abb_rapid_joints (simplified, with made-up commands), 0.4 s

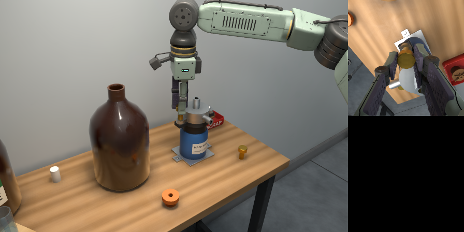R joints 21 115 -89 84 114 -94 165, 730 225 190, 0 0 -100, 98 -20 0, 26. Torso joints 588. Base. Camera 50 493 584, 81 -30 -51, -33 -94 3
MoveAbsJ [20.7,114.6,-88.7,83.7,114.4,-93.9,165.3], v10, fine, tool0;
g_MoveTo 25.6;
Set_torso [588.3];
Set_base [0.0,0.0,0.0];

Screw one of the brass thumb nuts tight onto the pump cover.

MoveAbsJ [20.8,114.6,-88.8,83.8,114.4,-93.7,166.3], v10, fine, tool0;
g_MoveTo 36.7;
